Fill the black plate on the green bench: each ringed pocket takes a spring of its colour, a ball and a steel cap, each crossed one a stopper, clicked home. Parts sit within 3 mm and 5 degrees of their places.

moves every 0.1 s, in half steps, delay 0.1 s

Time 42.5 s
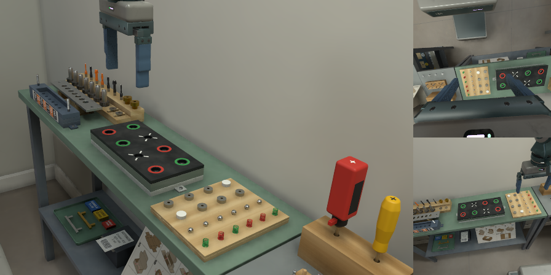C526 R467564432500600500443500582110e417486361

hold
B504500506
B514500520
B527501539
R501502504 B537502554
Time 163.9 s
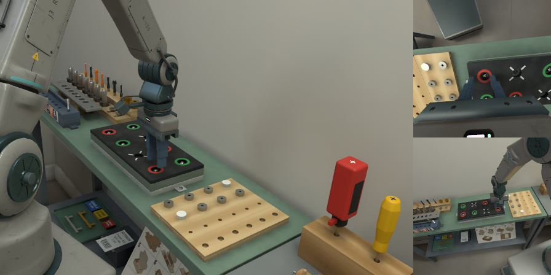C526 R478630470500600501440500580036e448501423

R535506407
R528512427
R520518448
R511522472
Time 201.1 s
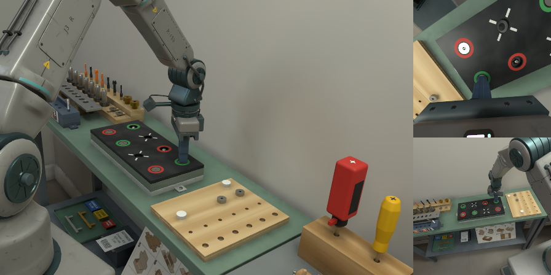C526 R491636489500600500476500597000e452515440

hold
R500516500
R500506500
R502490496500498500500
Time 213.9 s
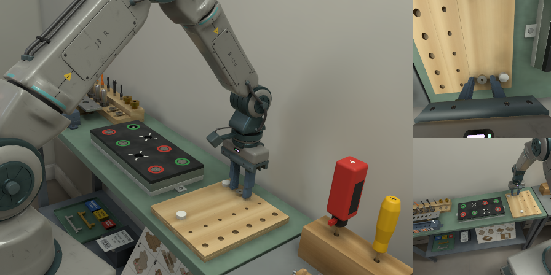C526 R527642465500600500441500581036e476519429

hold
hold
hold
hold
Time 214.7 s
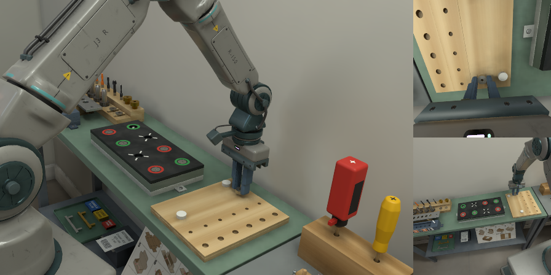C526 R526638466500600500441500581021e474516429

R446456554
R429464568
R423478577
R423492577
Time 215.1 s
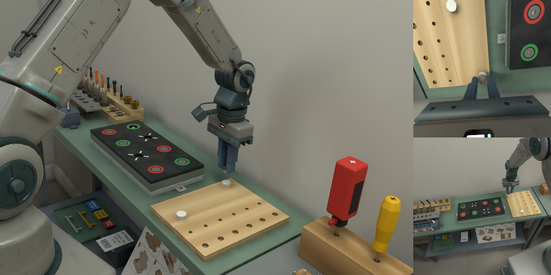C526 R514630478500600500441501581021e464513432

R424500579
R423500577
R423500577
R423500577
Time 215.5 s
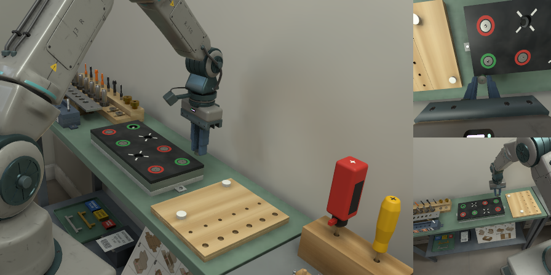C526 R497629495500600500441501581021e455516440

R423500577
R423500577
R423500577
R423500577
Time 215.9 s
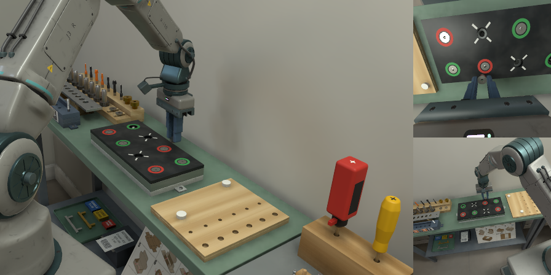C526 R480629512500600500441501581021e446522447

R424498579e457538537
R424498579
R425502573
R431504567
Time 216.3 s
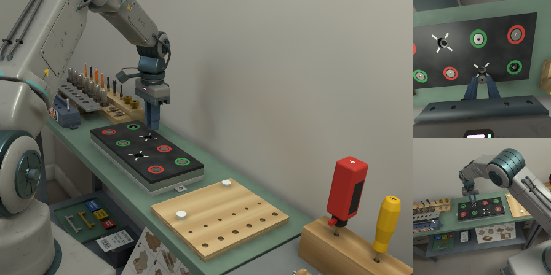C526 R463629529500600500441501581021e438531455

R446504554
R463508539
R480510521
R492510510
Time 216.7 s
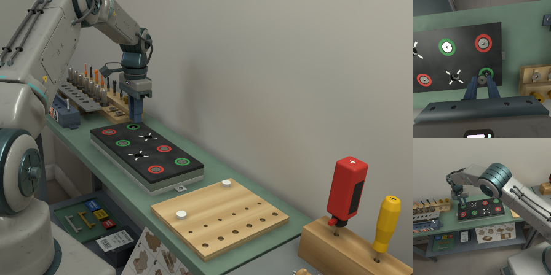C526 R452631540500600500441500581021e434539460

hold
R500502500
hold
hold
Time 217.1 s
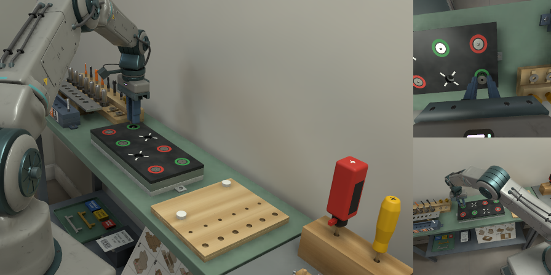C526 R452632541500600500441500581021e434539460

hold
hold
hold
R502506499500504500500
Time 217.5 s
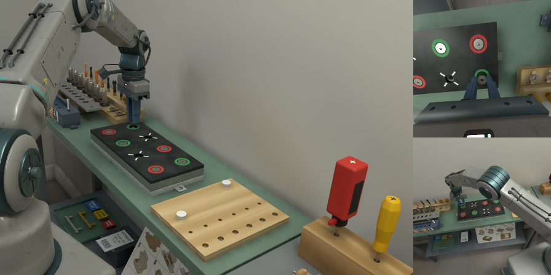C526 R452632541500600500441500581021e434539460

R502512499500508500500
R500512500500516500500
R500510500500522500500
R500508500500528500500
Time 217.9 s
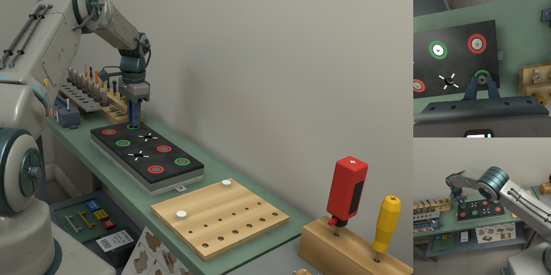C526 R452634540500600500448500586021e434541461

R500506500500532500500
R500504500500534500500
R500504500500532500500
R500502500500520500500
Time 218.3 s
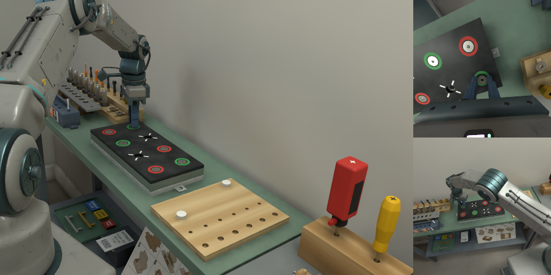C526 R452636540500600500470500595021e432542462

hold
hold
hold
R500500500500500500510
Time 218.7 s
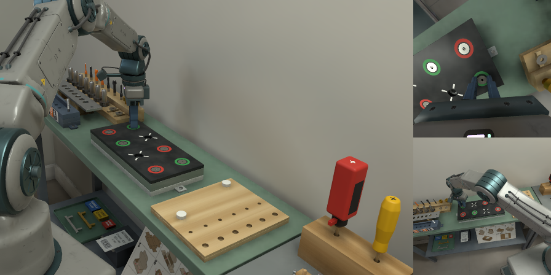C526 R452636540500600500476500597021e432542462

R502500499500500500508
hold
R500500500
hold
